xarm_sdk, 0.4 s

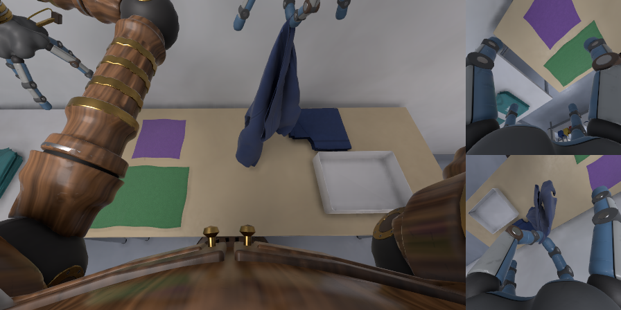R 557 -149 1479, 0 0 -100, 98 18 0, 0, tips 0 -11 173, 122 0 175, 1 9 172, -116 0 177. L 626 547 1275, 0 0 -100, 0 -100 0, 195, tips 0 110 179, 110 0 179, 0 -110 179, -110 0 179. Base. Camera 103 -2 1704, 46 -1 -89, -3 -100 0
right.set_servo_cartesian([557.3, -148.5, 1479.4, -179.9, -0.1, 100.1])
right.set_gripper_position(0)
right.move_thumb(0.0, -10.7, 173.5)
right.move_index(121.7, 0.3, 175.0)
right.move_middle(1.2, 8.7, 171.8)
right.move_ring(-115.7, 0.0, 176.9)
left.set_servo_cartesian([625.9, 547.3, 1275.3, 180.0, 0.1, 0.0])
left.set_gripper_position(850)
left.move_thumb(0.0, 109.7, 178.9)
left.move_index(109.7, 0.0, 178.8)
left.move_middle(0.0, -109.8, 178.8)
left.move_ring(-109.8, 0.0, 178.8)
base.move(0.0, 0.0, 0.0)

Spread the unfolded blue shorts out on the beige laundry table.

right.set_servo_cartesian([557.3, -148.5, 1480.1, -179.9, -0.1, 100.1])
right.move_thumb(0.0, 7.2, 160.5)
right.move_index(122.1, 0.3, 174.4)
right.move_middle(0.3, -16.6, 152.0)
right.move_ring(-115.8, 0.0, 176.9)
left.set_servo_cartesian([625.8, 547.5, 1275.3, 180.0, 0.1, -0.1])
